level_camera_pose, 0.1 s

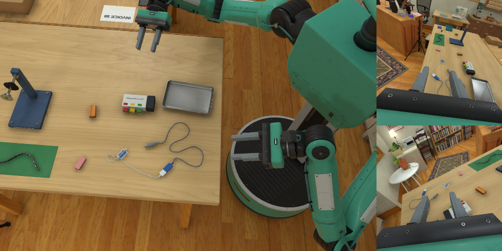R -115 822 728, -24 37 -89, -93 17 33, 44. L 153 781 348, -93 37 9, 8 -4 100, 44. Camera 1930, 3 88 47, 100 -3 0
R471706432476537411407517533044 L538695337407537509508496600044

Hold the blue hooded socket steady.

R471712420480552417408520534044 L534698344411546502500496600044
